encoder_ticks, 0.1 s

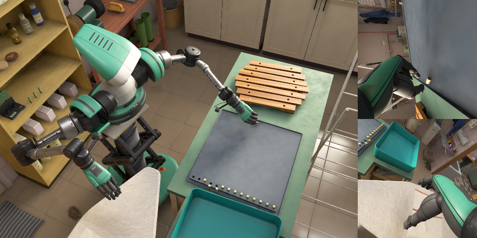R joints 106 110 -67 130 -85 82 -158, 346 -398 272, 0 0 -100, 100 0 0, 96, tips 15 -12 123, 21 106 124, 4 106 125, -12 107 122, -28 104 102. L joints 33 69 -37 103 29 -40 -10, 591 410 43, 47 57 -67, -78 63 -1, 9, tips 15 -30 124, 15 -64 126, 7 -44 75, -10 -40 66, -21 -39 59. Torso joints 264. Base. Camera 1015 -687 1449, -42 48 -77, 79 60 -6
3254,3297,1282,3526,1081,2983,246,96,15,-12,123,21,106,124,4,106,125,-12,107,122,-28,104,102,2425,2829,1625,3219,2374,1590,1935,9,15,-30,124,15,-64,126,7,-44,75,-10,-40,66,-21,-39,59,264,0,0,2048

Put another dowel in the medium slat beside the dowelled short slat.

3254,3297,1282,3526,1080,2983,246,96,15,-12,123,21,106,124,4,106,125,-13,107,122,-28,104,102,2413,2830,1624,3223,2340,1604,1941,9,15,-30,125,15,-64,126,7,-44,74,-10,-40,66,-21,-39,59,264,0,0,2048
